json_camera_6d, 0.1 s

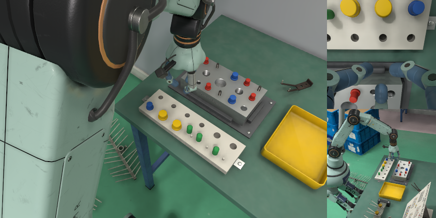R 55 -70 669, 2 57 82, -34 -77 54, 26, tips 0 -21 147, 18 10 146, -19 10 147. Base. Camera 591, -2 -57 -82
{"arm": {"position": [0.055, -0.070, 0.669], "rotation": [-0.942, 0.286, -0.177, -0.336, -0.772, 0.540], "gripper": 0.026, "thumb": [0.000, -0.021, 0.147], "index": [0.018, 0.010, 0.146], "middle": [-0.019, 0.010, 0.147]}, "base": [0.000, 0.000, 0.000]}

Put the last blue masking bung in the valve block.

{"arm": {"position": [0.009, -0.056, 0.664], "rotation": [-0.942, 0.282, -0.184, -0.337, -0.771, 0.540], "gripper": 0.026, "thumb": [0.000, -0.021, 0.147], "index": [0.018, 0.010, 0.146], "middle": [-0.019, 0.010, 0.147]}, "base": [0.000, 0.000, 0.000]}
